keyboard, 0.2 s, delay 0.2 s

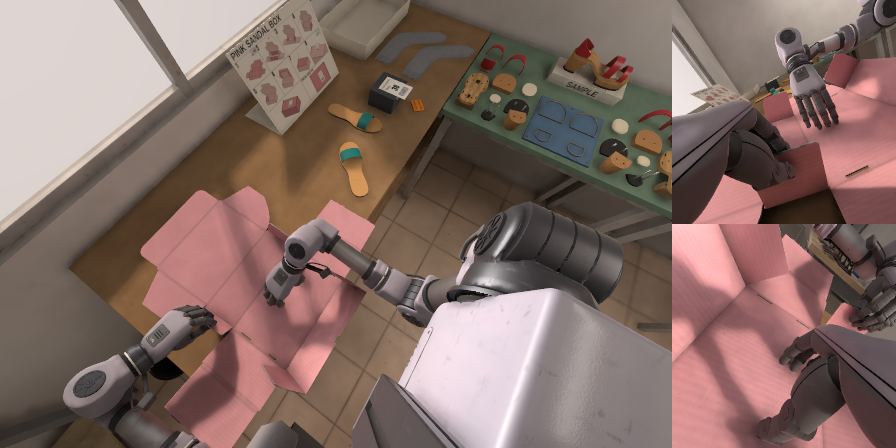R -138 754 79, 0 100 0, -68 -1 -74, 73, tips 17 3 124, 24 90 126, 5 91 125, -15 92 122, -37 92 108. L -333 688 -14, 33 92 19, -48 34 -81, 0, tips 13 -40 125, 21 -52 125, 5 -52 126, -11 -54 122, -30 -57 110. Base. Camera 1591, 0 93 36, 100 0 0

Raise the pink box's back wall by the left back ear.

R> x1 L> d28 f4 s15 q3 j5 index 0 1 -1
